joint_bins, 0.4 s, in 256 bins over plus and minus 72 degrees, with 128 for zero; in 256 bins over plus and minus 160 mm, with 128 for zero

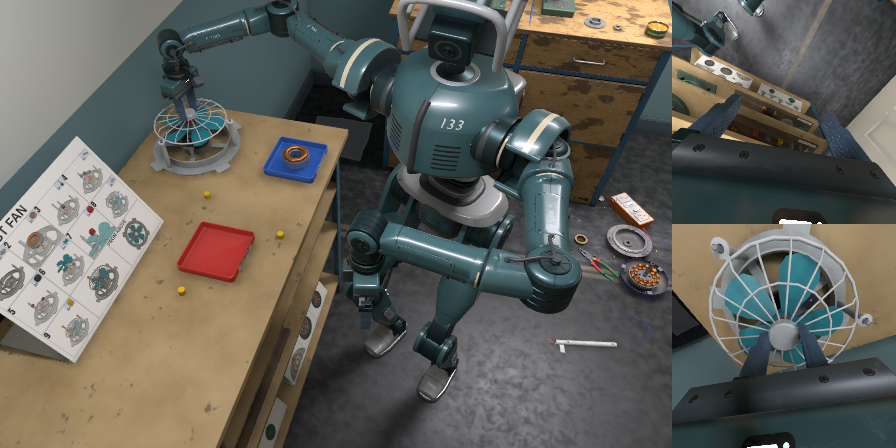R joints 67 104 -75 75 -83 84 -133, 256 -694 132, 0 -1 -100, 96 27 0, 39. L joints 94 32 -93 106 -86 89 -157, 424 94 146, -1 0 -100, 78 63 -1, 110. Torso joints 424. Base. Camera 910 463 1065, -49 -45 -75, -66 75 -2

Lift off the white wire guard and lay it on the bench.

128 128 132 128 127 132 128 1 128 128 128 128 128 128 128 255 128 128 128 128
